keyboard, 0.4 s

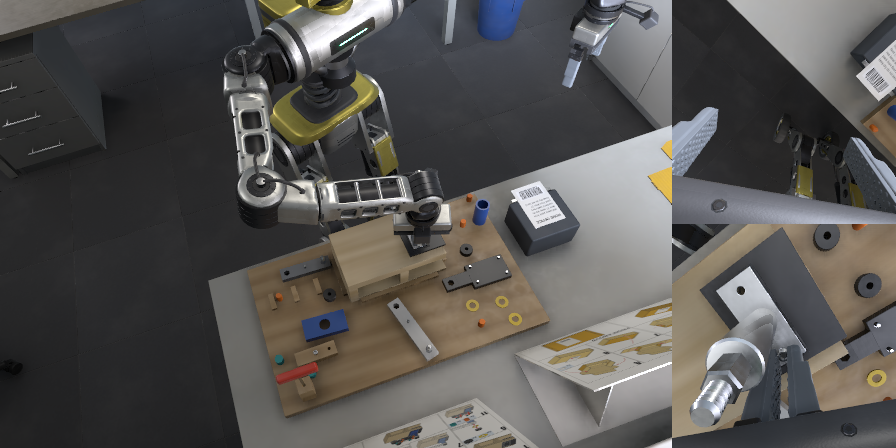R 82 972 564, 1 99 11, 100 0 -4, 8. L 447 799 875, 0 100 -1, -66 0 -75, 110. Base. Camera 1109, -9 84 53, 99 10 0

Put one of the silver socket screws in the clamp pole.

R> q1 z16
